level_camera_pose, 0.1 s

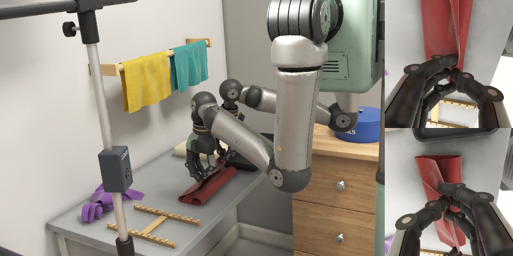R 60 544 1350, -15 99 8, 82 17 -55, 0, tips 0 -9 145, 23 -4 143, 0 7 148, -23 -3 145. L -27 547 1218, -13 99 9, 83 16 -53, 0, tips 0 11 145, 23 2 145, 0 -6 148, -23 6 142. Base. Camera 1393, -3 31 95, 100 9 0
R515636587485599508582517445000t500500500i500500500m500500500r500500500 L493637555487599509583516447000t500500500i500500500m500500500r500500500 B500500500

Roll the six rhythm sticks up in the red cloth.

R517638587485599509582517445000t500515492i500500499m500486494r500494497 L495639554486599509583517446000t500485492i500505497m500513495
